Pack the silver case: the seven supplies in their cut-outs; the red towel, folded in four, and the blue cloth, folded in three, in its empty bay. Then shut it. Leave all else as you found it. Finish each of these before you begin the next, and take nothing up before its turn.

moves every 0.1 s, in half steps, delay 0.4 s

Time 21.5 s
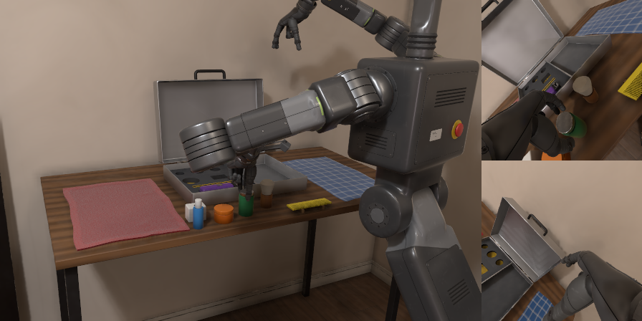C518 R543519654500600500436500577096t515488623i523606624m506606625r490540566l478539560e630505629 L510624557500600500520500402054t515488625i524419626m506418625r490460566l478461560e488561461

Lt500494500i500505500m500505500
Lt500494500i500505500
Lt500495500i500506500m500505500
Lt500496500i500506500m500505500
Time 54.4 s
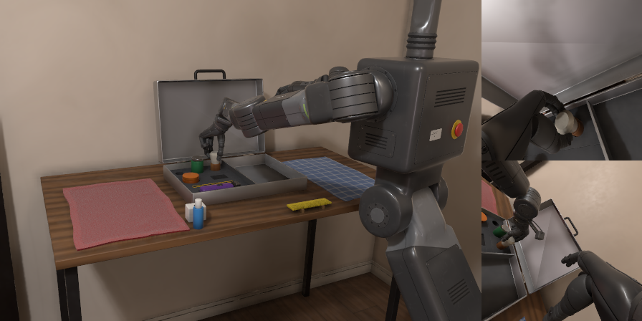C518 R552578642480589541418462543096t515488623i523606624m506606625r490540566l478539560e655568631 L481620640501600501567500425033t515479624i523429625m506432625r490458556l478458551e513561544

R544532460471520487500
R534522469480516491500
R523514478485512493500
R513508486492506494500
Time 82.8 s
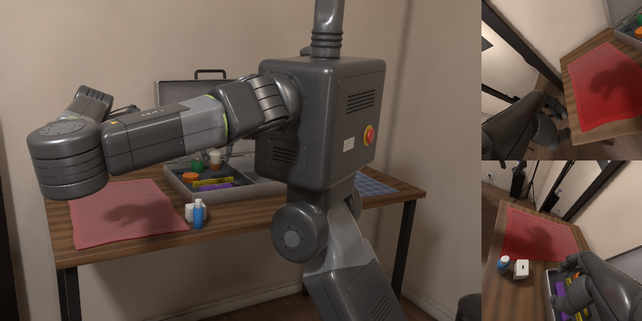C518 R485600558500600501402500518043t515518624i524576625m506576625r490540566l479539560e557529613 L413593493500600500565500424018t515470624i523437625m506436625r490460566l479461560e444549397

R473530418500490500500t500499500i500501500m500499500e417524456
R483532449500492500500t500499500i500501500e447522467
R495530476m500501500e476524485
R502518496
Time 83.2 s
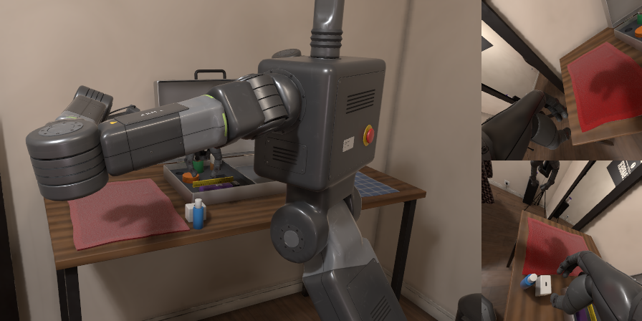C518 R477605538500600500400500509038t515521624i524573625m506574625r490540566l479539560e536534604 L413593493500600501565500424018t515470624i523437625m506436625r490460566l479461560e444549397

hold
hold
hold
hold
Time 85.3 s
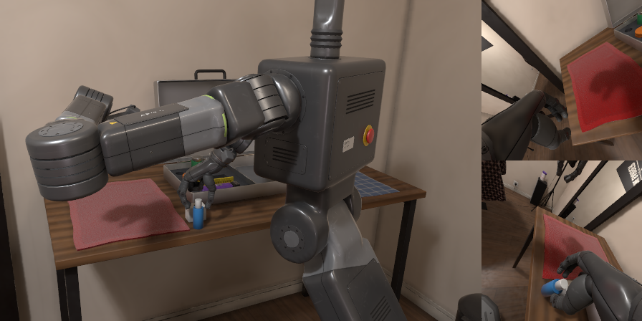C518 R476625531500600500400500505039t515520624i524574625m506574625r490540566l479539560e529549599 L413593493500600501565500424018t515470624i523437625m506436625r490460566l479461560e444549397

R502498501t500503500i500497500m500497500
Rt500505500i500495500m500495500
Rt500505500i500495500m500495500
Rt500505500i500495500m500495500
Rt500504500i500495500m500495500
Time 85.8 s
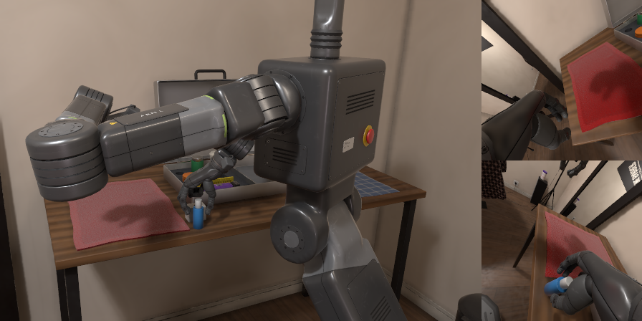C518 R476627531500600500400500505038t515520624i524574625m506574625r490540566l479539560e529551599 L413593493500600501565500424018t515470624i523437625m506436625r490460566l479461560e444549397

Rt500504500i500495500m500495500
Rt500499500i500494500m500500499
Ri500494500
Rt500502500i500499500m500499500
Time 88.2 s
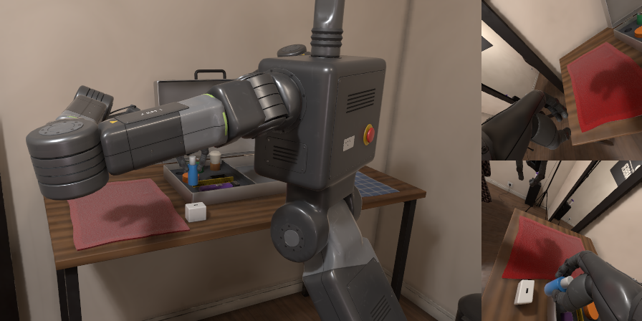C518 R468603560500600500400500505022t515528624i523562626m506566625r490542556l478542551e547528609 L413593493500600501565500424018t515470624i523437625m506436625r490460566l479461560e444548397

R474498613
R473498615
R472498612
R471500614e484516497
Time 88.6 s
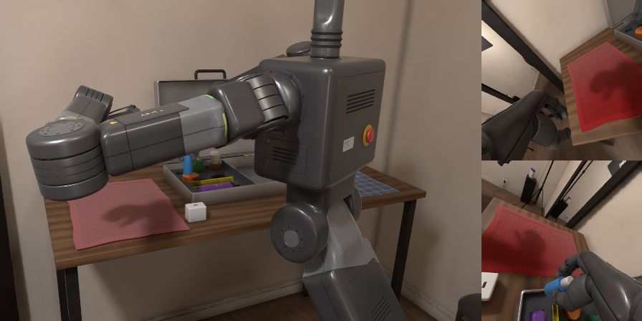C518 R461603583500600500400500505022t515528624i523562626m506566625r490542556l478542551e553527611 L413593493500600501565500424018t515470624i523437625m506436625r490460566l479461560e444549397

R472504612
R472516606
R479542587
R486562560
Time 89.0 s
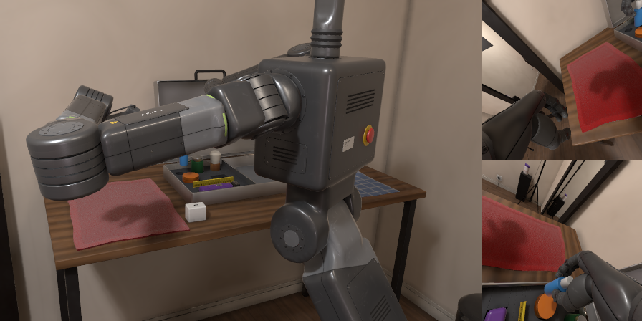C518 R455603606500600500400500506022t515528624i523562626m506566625r490542556l478542551e553529611 L413593493500600501565500424018t515470624i523437625m506436625r490460566l479461560e444549397

R495560531
R500544511
R502522501
Rt500514497m500491497
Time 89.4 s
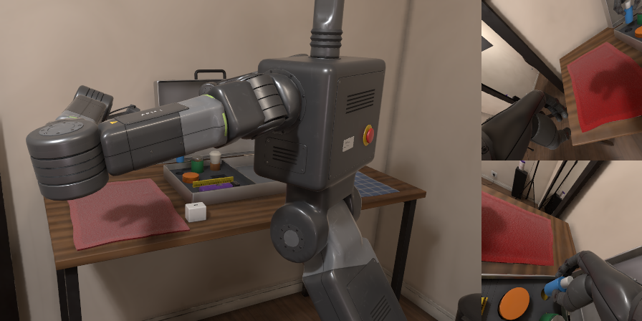C518 R450611623500600499400500505022t515528624i523562626m506566625r490542556l478542551e547540610 L413593493500600501565500424018t515470624i523437625m506436625r490460566l479461560e444549397

R502498501
hold
hold
R503500499
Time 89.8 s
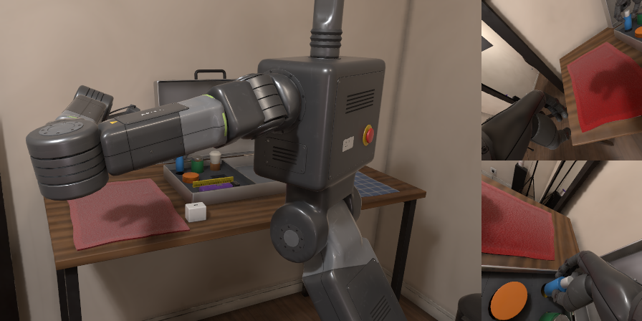C518 R450617625500600500400500505022t515528624i523562626m506566625r490542556l478542551e546544609 L413593493500600501565500424018t515470624i523437625m506436625r490460566l479461560e444549397

R503504497
R503508497499500502500
R503510497
R504510500
R503510499
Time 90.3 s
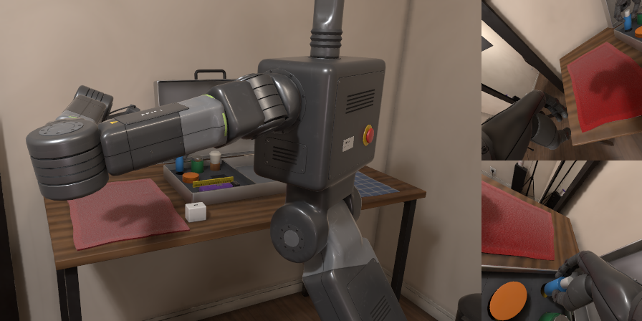C518 R450618625500600500400500505022t515527625i523562625m506566626r490542556l478542551e546544609 L413593493500600501565500424018t515470624i523437625m506436625r490460566l479461560e444549397

R503510499
R503510499
R503510499
R503510499
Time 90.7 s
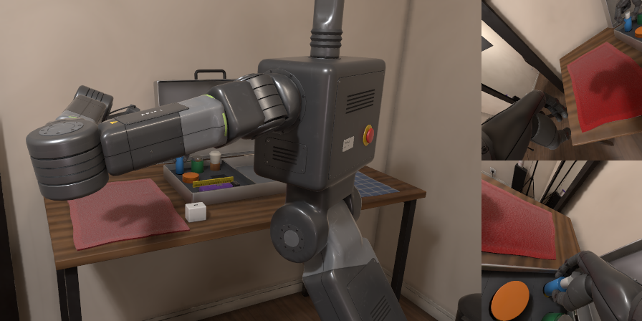C518 R450620625499600500400499505022t515527625i523562625m506566626r490542556l478542551e546546609 L413593493500600501565500424018t515470624i523437625m506436625r490460566l479461560e444549397

R502510501e493502497
R502508501
R502508501
R503508499
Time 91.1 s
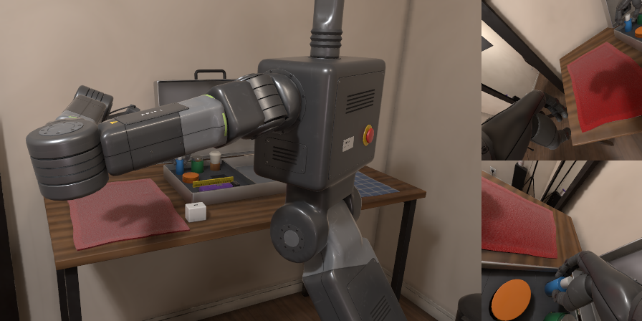C518 R450623625499600500400499505022t515527625i523562625m506566626r490542556l478542551e546548608 L413593493500600501565500424018t515470624i523437625m506436625r490460566l479461560e444549397

hold
hold
R502502501498500499500
hold
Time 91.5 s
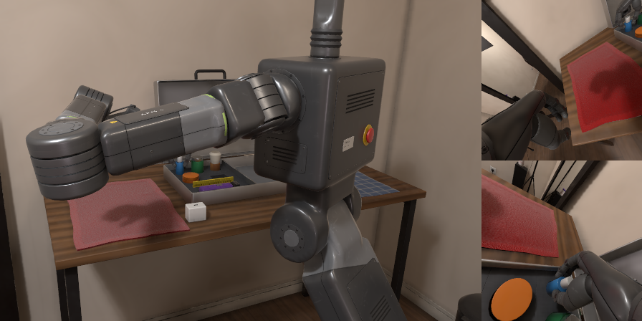C518 R450625625499600499400499505022t515527625i523562625m506566625r490542556l478542551e545548608 L413593493500600501565500424018t515470624i523437625m506436625r490460566l479461560e444549397

hold
R502498501
hold
hold
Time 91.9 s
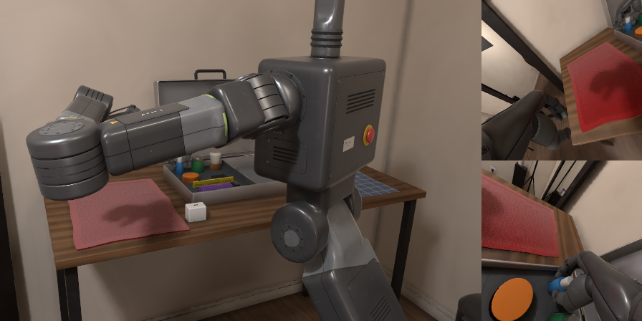C518 R450625625499600499400499505022t515527625i523562625m506566625r490542556l478542551e544549608 L413593493500600501565500424018t515470624i523437625m506436625r490460566l479461560e444549397

hold
hold
hold
hold
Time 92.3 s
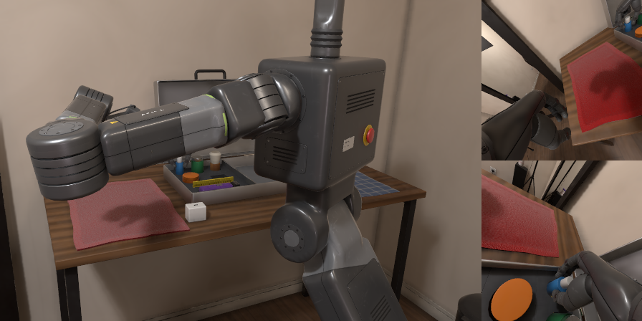C518 R450625625500600499400500505022t515527625i523562625m506566625r490542556l478542551e544549608 L413593493500600501565500424018t515470624i523437625m506436625r490460566l479461560e444549397

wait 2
Rt500507498i500498499m500495498
Rt501500500i500499500m500499500
Rt500499500i500501500m500501500
Rt500499500i500502500m500502500
Rt500499500i500503500m500503500
Rt500498500i500503500m500503500
Rt500495500i500508500m500505500r500500503l500499501
Rt500497500m500503500r500499504l500498505
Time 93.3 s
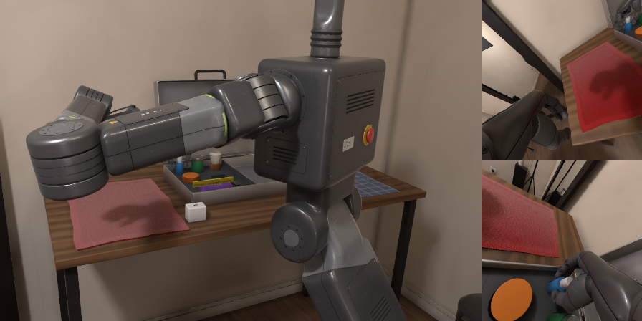C518 R450625625500600499400500505025t515525625i523563625m506567626r490542556l478542551e544549608 L413593493500600501565500424018t515470624i523437625m506436625r490460566l479461560e444549397

Rr500497504l500499504
R503496499r500499505l500499503
Rr500499505l500500502
Rt500501500r500500504
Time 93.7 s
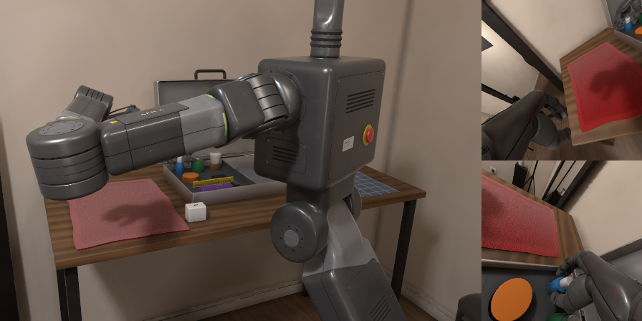C518 R450625625500600499400500505035t515521625i524570625m506572626r490542559l478540553e544549608 L413593493500600501565500424018t515470624i523437625m506436625r490460566l479461560e444549397

R503492499l501500502
R503480497r500500502
R506460487500498500500t500499500m500501500r500500501l500500502
R510438472500496500500l500500502
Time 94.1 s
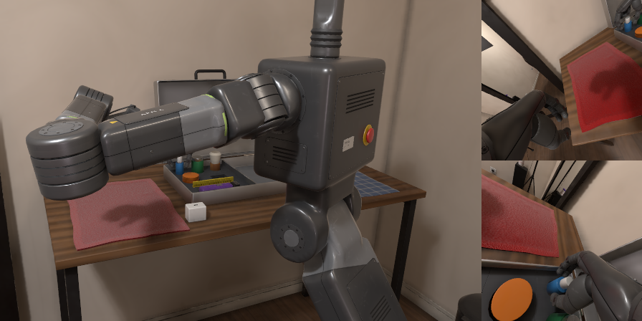C518 R450625625500600499400500505036t515521625i524572625m506572626r490540564l478540557e544548608 L413593493500600501565500424018t515470624i523437625m506436625r490460566l479461560e444549397

R517436446500492500500t500497500i500503500m500502500
R523454418500486500500e527448512
R530480399500482500500t500496500i500504500m500504500
R531496391500482500500
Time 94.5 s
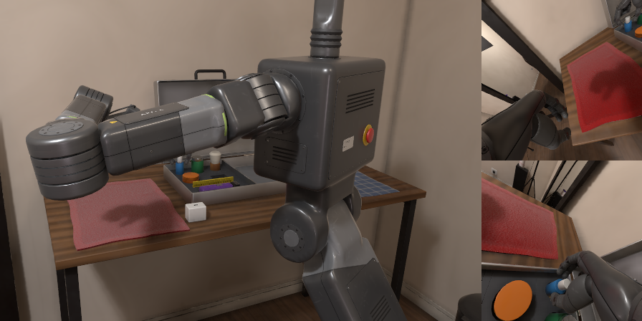C518 R451618622500600499400500504036t515521625i524572625m506573626r490540566l478540559e547544609 L413593493500600501565500424018t515470624i523437625m506436625r490460566l479461560e444549397

R530502389500480500500t500496500i500503500m500504500
R531504391500480500500
R531504391500482500500t500496500i500504500m500503500e496486498
R532504389498482499500i500503500e493486497
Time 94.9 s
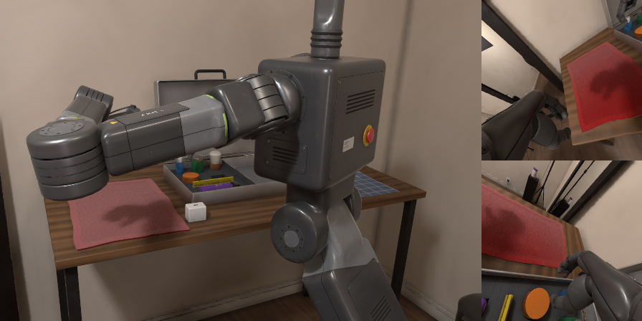C518 R456612603499600500400499493044t515517625i524576626m506576626r490540566l478540560e552535612 L413593493500600501565500424018t515470624i523437625m506436625r490460566l479461560e444549397

R530504389498480499500t500497500i500504500m500503500
R532504389500480500500t500498500m500503500
R532506389500482500500t500496500i500504500m500504500
R532504389500482500500
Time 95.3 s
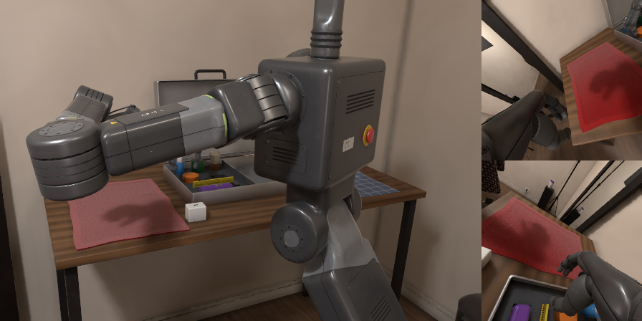C518 R462613582499600500402499480051t515513625i524580626m506580626r490540566l478540560e552532611 L413593493500600501565500424018t515470624i523437625m506436625r490460566l479461560e444549397

R529506397500482500500t500496500i500503500m500503500
R527512405498482499500e466520487
R522520427498488499500
R514526458500494500500
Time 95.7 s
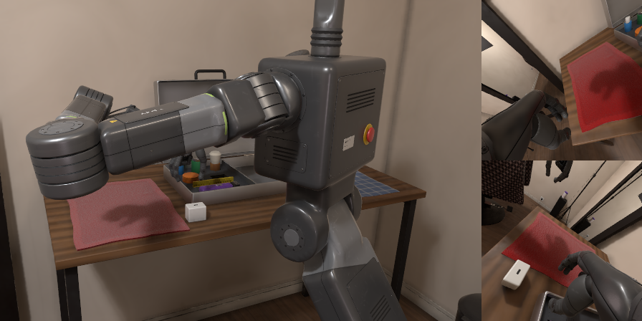C518 R468615559500600500405500468059t515510625i524584626m506584626r490540566l478540560e549535610 L413593493500600501565500424018t515470624i523437625m506436625r490460566l479461560e444548397

R507524485
hold
hold
R502498501
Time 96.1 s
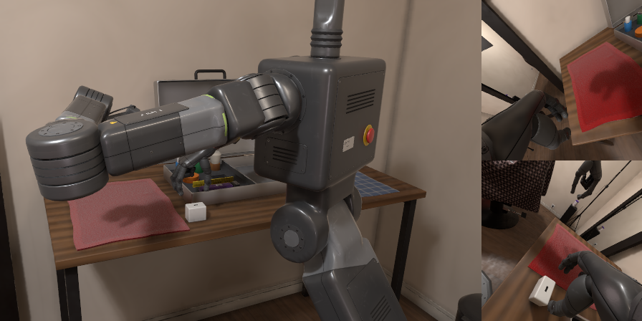C518 R472619544500600500409500459063t515508625i524586626m506585626r490540566l478540560e543540608 L413593493500600501565500424018t515470624i523437625m506436625r490460566l479461560e444549397

hold
R504500500
R506508501
R507520503
R507534503
R507542503
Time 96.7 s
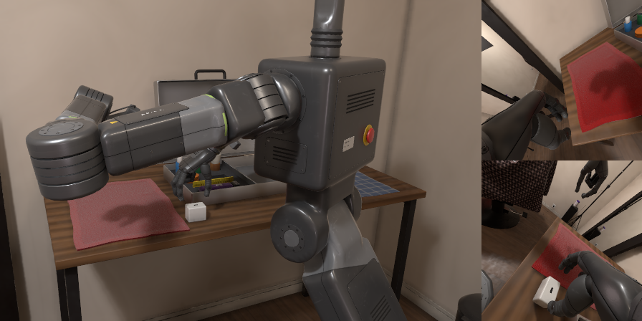C518 R472621544500600500409500459063t515508625i524586626m506586626r490540566l478540560e543542608 L413593493500600501565500424018t515470624i523437625m506436625r490460566l479461560e444549397

R504538502
R502530501
R503516499
R504504502500500500500
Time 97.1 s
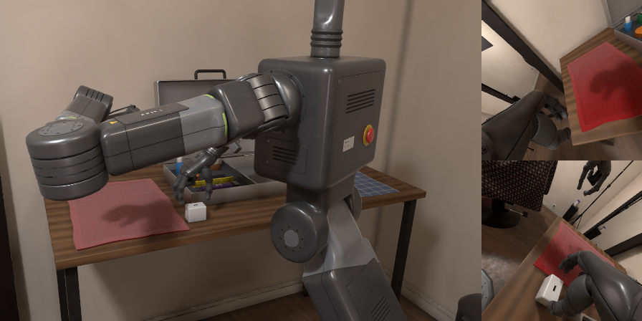C518 R473626544500600500409500459063t515508625i524586626m506586626r490540566l478540560e544547608 L413593493500600501565500424018t515470624i523437625m506436625r490460566l479461560e444549397

hold
Rt500501500i500498500m500497500
R503498499t500503500i500495500m500495500
Rm500495500
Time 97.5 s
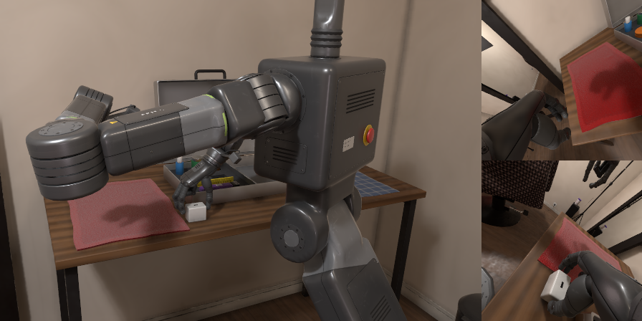C518 R473631544500600500409500459063t515508625i524586626m506586626r490540566l478540560e544550607 L413593493500600501565500424018t515470624i523437625m506436625r490460566l479461560e444549397

Rt500503500i500495500m500495500
R502498501t500503500i500495500m500495500
Ri500495500m500494500
Rt500498500i500495500m500499500
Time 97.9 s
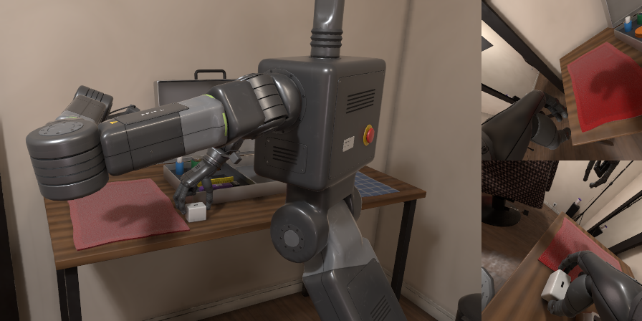C518 R473631544500600500409500459057t515510625i524582626m506581626r490540566l478540560e544550607 L413593493500600501565500424018t515470624i523437625m506436625r490460566l479461560e444549397

Rt500504500i500499500m500498499
Rt501511499i500497499m500496498r500500497l501500498
Rt501517498i499496499m500494498
Rt501515498i499495499m500493498r500500497l501500497
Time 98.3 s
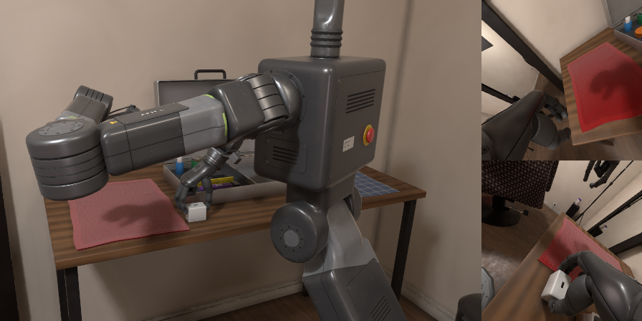C518 R473631544500600500409500459053t515509625i524577626m506577626r490540566l478540560e543550607 L413593493500600501565500424018t515470624i523437625m506436625r490460566l479461560e444549397

Rt501515498i499492499m500491498r500500497
R502496501i500491499r500500497l500500498
R502484501r500500497l500500498
R504466502
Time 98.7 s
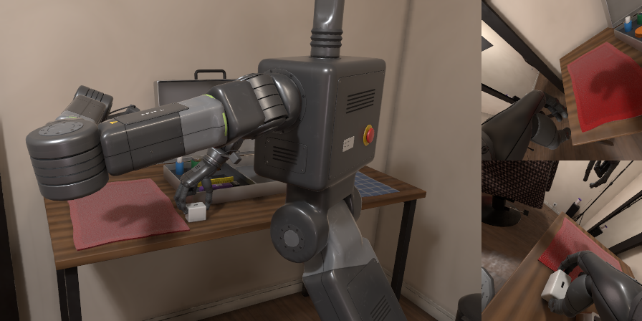C518 R473631544500600500409500459050t515512624i523578625m506577625r490540563l479540557e543550607 L413593493500600501565500424018t515470624i523437625m506436625r490460566l479461560e444549397

R504438511t500515498i499493499r500501497l500501498e505446509
R505416522
R511416549496498500500r500501498l500501498
R517428575493498501500
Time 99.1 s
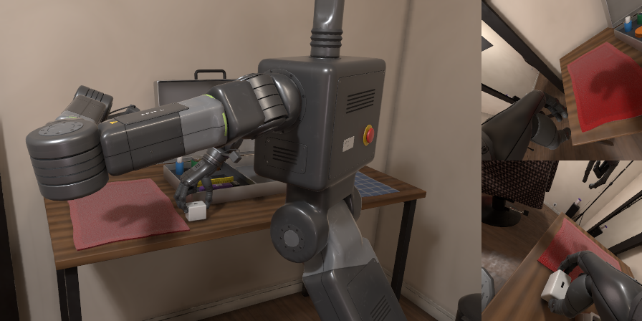C518 R473628544500600500409500459050t515511624i524577625m507577625r490540560l479540555e544548607 L413593493500600501565500424018t515470624i523437625m506436625r490460566l479461560e444549397

R521454601492498503500r499501498l500501498
R521478610492498503500e573468517 Le499500502
R520492616493498501500e582506517
R521498615493498501500r500502499e577532515
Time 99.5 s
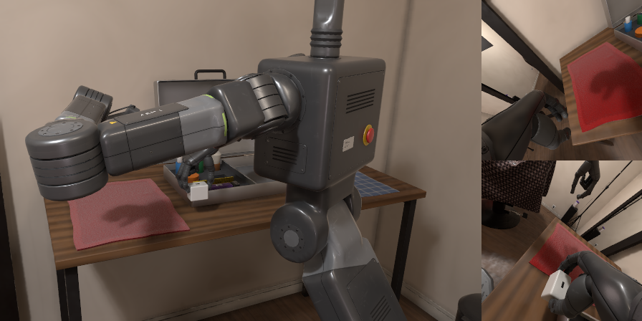C518 R474613553500600498409499458050t515511624i524577625m507576625r490541558l478541552e551533611 L413593493500600501565500424018t515470624i523437625m506436625r490460566l479461560e444549397

R523500615491498500500
R523500615492498503500
R524498614492496503500
R524498614492496503500
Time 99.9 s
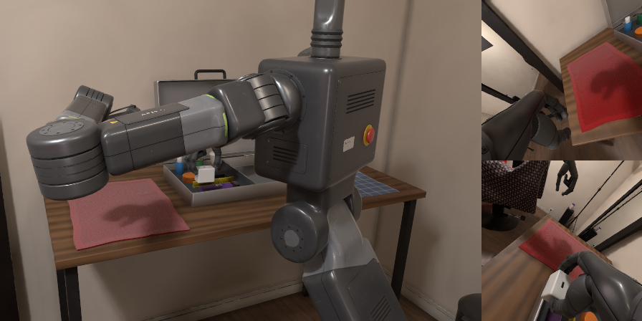C518 R478610575498600492410495458050t515511624i524577625m507576625r490542556l478542551e567532615 L413593493500600501565500424018t515470624i523437625m506436625r490460566l479461560e444549397

R522498613492496503500e516524498
R521504610493498501500e501520498
R517522595495498502500e486526498
R516544573496498500500e477534497
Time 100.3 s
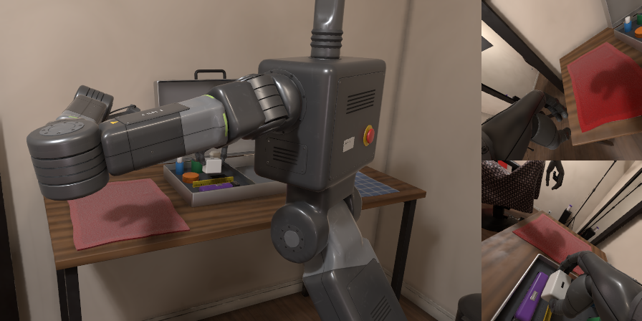C518 R482610598497599486410491457050t515511624i524577625m507576625r490543555l478542551e577541615 L413593493500600501565500424018t515470624i523437625m506436625r490460566l479461560e444549397

R509550543e480532495
R503540517e484522497
R501520503
hold
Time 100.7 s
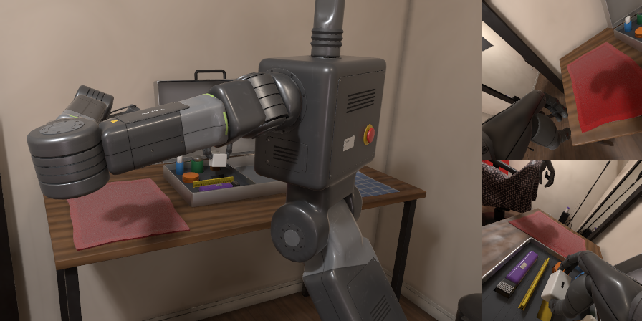C518 R486615618496598481411488456050t515511624i524577625m507576625r490543555l478542551e576546615 L413593493500600501565500424018t515470624i523437625m506436625r490460566l479461560e444548397

hold
R503498499
hold
R503500499499500502500
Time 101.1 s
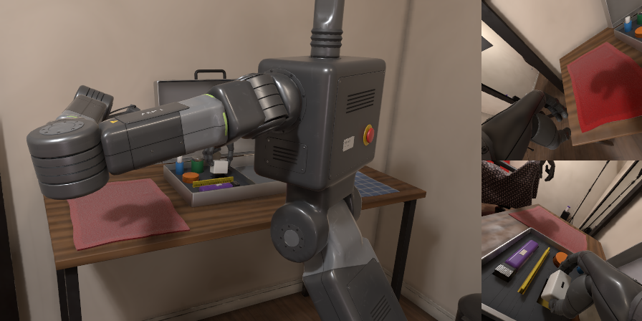C518 R486621620496598481411488456050t515511624i524577625m507576625r490543555l478542551e574549614 L413593493500600501565500424018t515470624i523437625m506436625r490460566l479461560e444549397

R503504497
R504508495501500503500
R502508495
R502510496
R501508498
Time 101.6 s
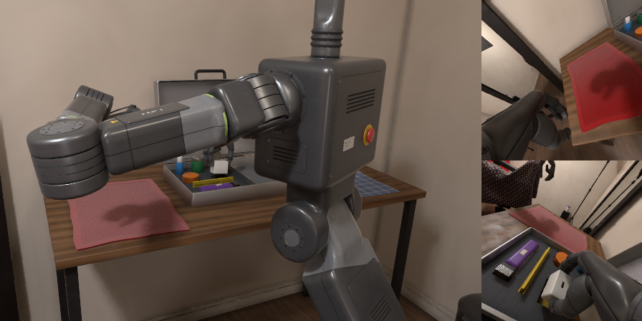C518 R486621620496598481411487456050t515511624i524577625m507576625r490543555l478542551e574550614 L413593493500600501565500424018t515470624i523437625m506436625r490460566l479461560e444549397

R503506503
R503500508
R506498511t502516499
R505498509
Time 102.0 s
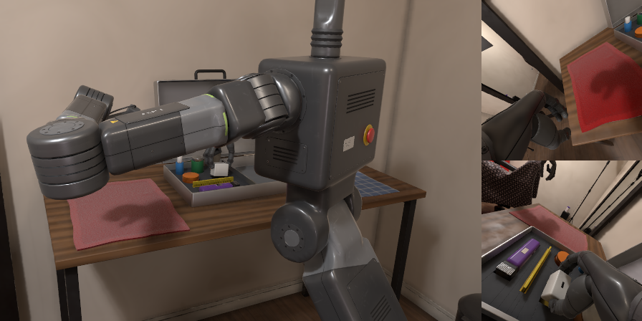C518 R486623620495598481411487456050t515511624i524577625m507576625r490543555l478542551e574551614 L413593493500600501565500424018t515470624i523437625m506436625r490460566l479461560e444549397

R502502501506500496500
R498506495510500493500
R499508493514500493500
R500508491518500495500
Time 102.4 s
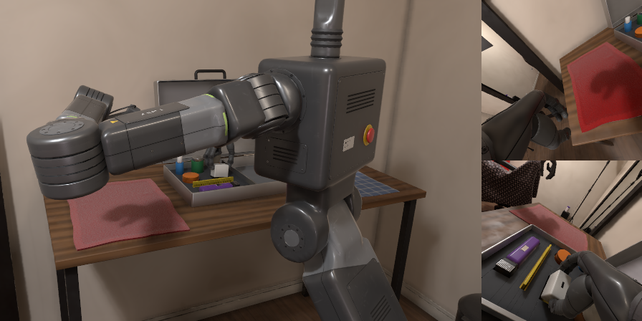C518 R487624621495598481411487456050t515511624i524577625m507576625r490543555l478542551e574552614 L413593493500600501565500424018t515470624i523437625m506436625r490460566l479461560e444549397

R500508489519500497500
R501508492515500500500
R501508494511500500500
R501508494506500501500t500515498
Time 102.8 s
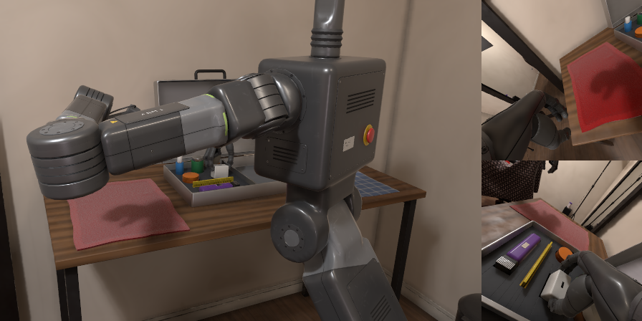C518 R487626621499599488411493455050t516512625i524577625m507577625r490543555l478542551e573550614 L413593493500600501565500424018t515470624i523437625m506436625r490460566l479461560e444549397

R501508494504500500500
R502506496
R501502498502500501500
hold
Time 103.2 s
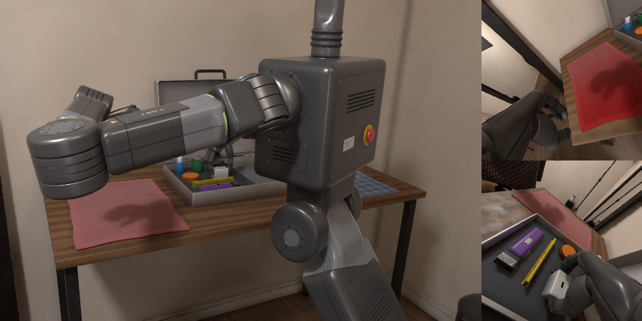C518 R486628620499600498411498454050t516511625i524577625m507576625r490543555l478542551e574548614 L413593493500600501565500424018t515470624i523437625m506436625r490460566l479461560e444549397

hold
hold
hold
Rt500511499i500495499m500494499
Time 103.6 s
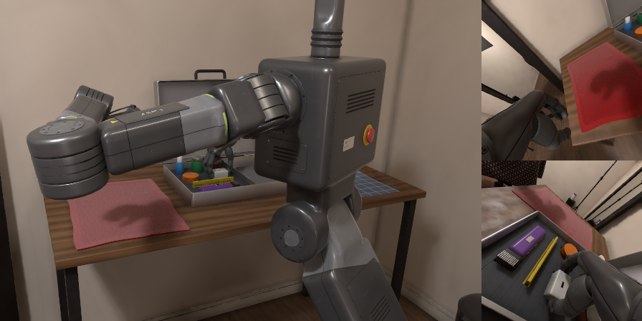C518 R486629619499600500411499454050t516511624i524577625m507576625r490543555l478542551e574549614 L413593493500600501565500424018t515470624i523437625m506436625r490460566l479461560e444549397

Rt500503500i500498500m500498500
Rt500499500i500501500m500501500
Rt500499500i500502500m500501500
Rt500498500i500502500m500502500
Rt500498500i500502500m500502500
Rt500496500i500504500m500504500
Rt500499500i500505500m500505500r500499502l500499501
Rt500501500r500498506l500499503
Rr500499504l500499504
Rt500502500r500499507l501497504
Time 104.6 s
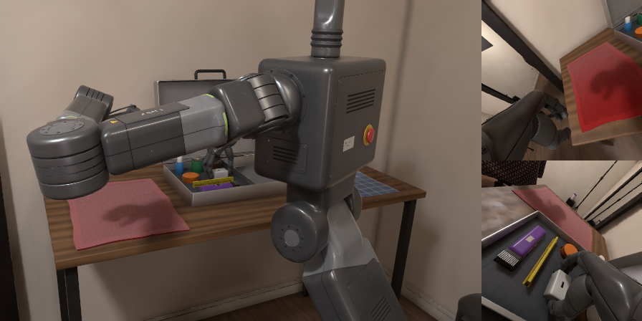C518 R486629619499600500411499454056t515508624i524580625m507580625r490543555l478542551e574549614 L413593493500600501565500424018t515470624i523437625m506436625r490460566l479461560e444549397

Rr500499505l501498504
R501496498r500499505
R501486498r500500502e499488502
R498472499500502500500r500500501l500500502e501480503
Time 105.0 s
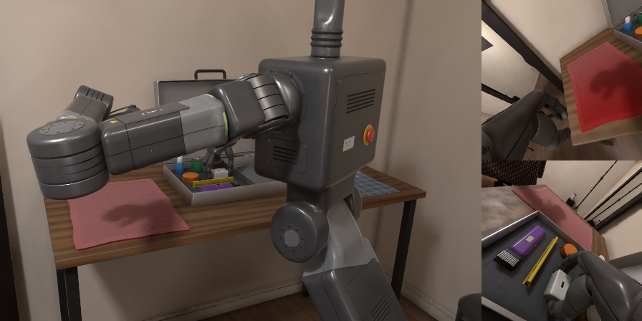C518 R486629619499600500411499454061t515508624i524584625m507584625r490541560l478540554e574549614 L413593493500600501565500424018t515470624i523437625m506436625r490460566l479461560e444549397

R487452499500506500500e498472504
R475440498500512500500e494466504
R453434497500522500500
R434438495500528500500
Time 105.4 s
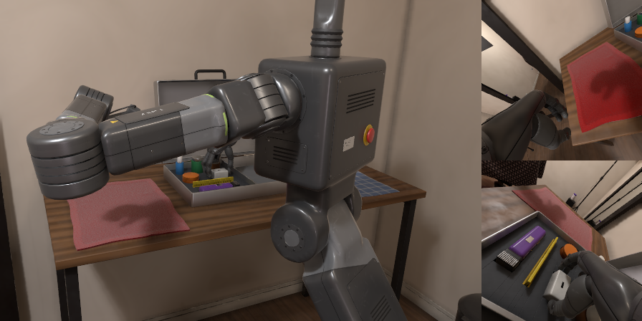C518 R486628619499600500411499455060t515509624i524584625m507584625r490540566l479539558e574547615 L413593493500600501565500424018t515470624i523437625m506436625r490460566l479461560e444549397

R431446493500530500500
R439456495500528500500
R455466497500520500500
R472478499500512500500
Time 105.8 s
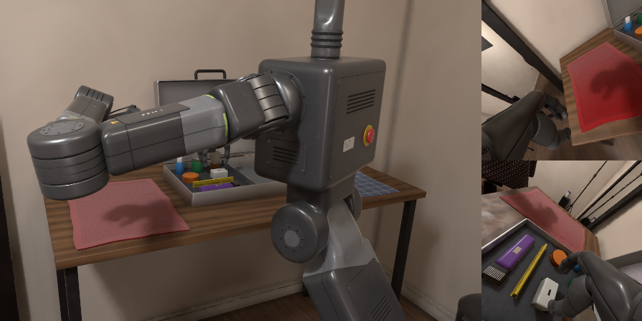C518 R479616619499600500406499465060t515509624i524584625m507584625r490540566l478538559e570540615 L413593493500600500565500424018t515470624i523437625m506436625r490460566l479461560e444549397

R489488500500506500500
hold
hold
hold
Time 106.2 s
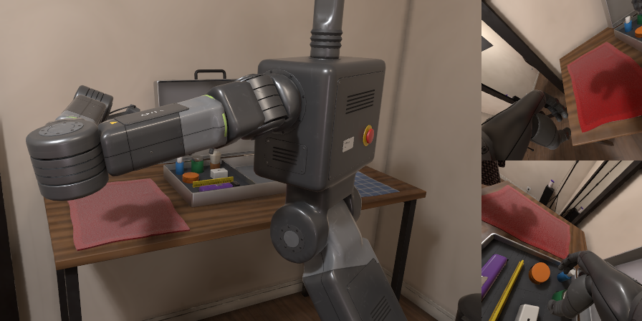C518 R468608618499600500402499481060t515509624i524584625m507584625r490540566l478539559e563534614 L413593493500600501565500424018t515470624i523437625m506436625r490460566l479461560e444549397

hold
B501503498
B503510492
B506519485
B509528477
